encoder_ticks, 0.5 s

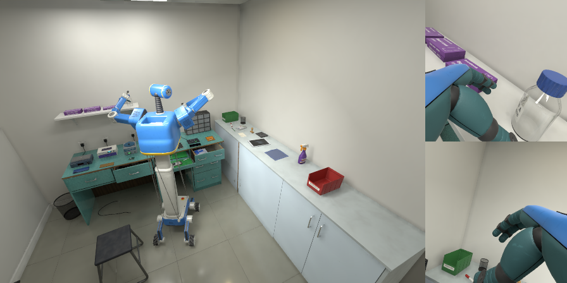R joints 117 74 -116 134 26 -98 150, 591 -260 1391, 77 -13 -62, 37 -69 62, 65, tips 15 7 124, 21 87 126, 4 86 126. L joints 33 85 -7 86 41 -70 114, 641 629 1450, 82 -2 -57, -2 -100 -1, 96, tips 15 10 124, 21 -104 125, 4 -104 126. Torso joints 830. Base. Camera -1561 -589 2043, 88 6 -47, 5 -100 -4
3380,2887,725,3574,2349,933,3754,65,15,7,124,21,87,126,4,86,126,2426,3017,1973,3031,2516,1257,3341,96,15,10,124,21,-104,125,4,-104,126,830,0,0,2048

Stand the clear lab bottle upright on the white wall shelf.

3383,2887,727,3570,2353,936,3749,65,15,7,124,21,87,125,4,87,125,2098,3067,2316,3206,2577,1181,3369,96,15,10,124,21,-104,125,4,-104,126,827,0,0,2048
